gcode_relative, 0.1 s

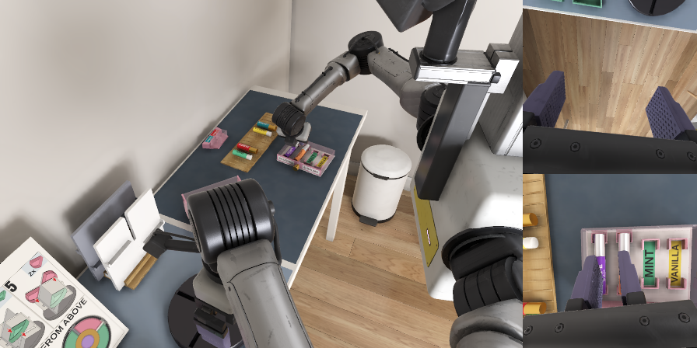R 375 -447 75, -14 -57 -81, -97 24 0, 21. L 401 299 364, 2 0 -100, -32 -95 0, 94. Base. Camera 322 538 834, 13 -72 -68, -99 -16 -1

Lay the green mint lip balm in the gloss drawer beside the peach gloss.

T1 G91 G1 X9.5 Y1.4 Z0.6 A0.1 B0.0 C4.2 S25.3
